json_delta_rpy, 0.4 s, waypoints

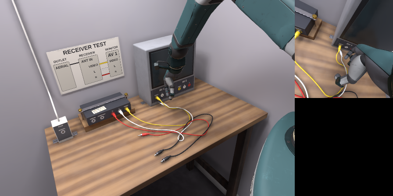R 569 -301 92, -16 31 -94, 64 -69 -34, 41, tips 15 8 117, 15 85 118, 6 43 74. Camera 151 368 568, 54 -66 -52, -80 -59 -8

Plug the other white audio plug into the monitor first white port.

{"arm": {"position": {"x": 5.0, "y": -0.4, "z": -5.1}, "rotation": {"roll": -0.2, "pitch": 0.7, "yaw": 2.5}, "grip": 0.42, "thumb": {"thumb_x": -0.1, "thumb_y": -0.1, "thumb_z": 0.0}, "index": {"index_x": -0.2, "index_y": 0.3, "index_z": 0.0}, "middle": {"middle_x": -0.7, "middle_y": 0.0, "middle_z": -0.1}}}
